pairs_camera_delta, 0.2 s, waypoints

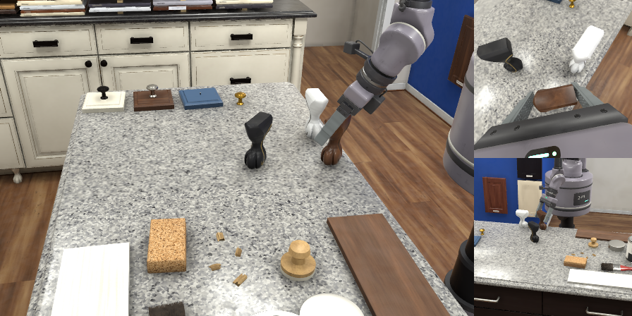R 211 -63 1063, -41 62 67, 56 -42 72, 88. Camera 563, 2 -86 -51

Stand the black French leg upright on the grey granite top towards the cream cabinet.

position x=+20 y=-48 z=-51
